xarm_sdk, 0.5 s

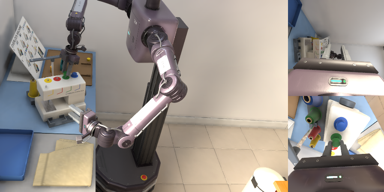R 463 -78 252, 21 15 -97, -58 82 0, 27. L 485 394 379, 56 -83 0, 0 -1 100, 32. Base. Camera 627 1388 1282, -33 -72 -61, -94 28 18
right.set_servo_cartesian([463.2, -77.6, 251.8, 179.8, 14.9, -144.7])
right.set_gripper_position(207)
left.set_servo_cartesian([485.4, 394.5, 379.3, 90.2, -0.2, 34.3])
left.set_gripper_position(250)
base.move(0.0, 0.0, 0.0)

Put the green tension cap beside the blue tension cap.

right.set_servo_cartesian([463.1, -75.8, 239.9, 180.2, 15.2, -144.6])
right.set_gripper_position(0)
left.set_servo_cartesian([485.5, 394.6, 379.3, 90.2, -0.2, 34.3])
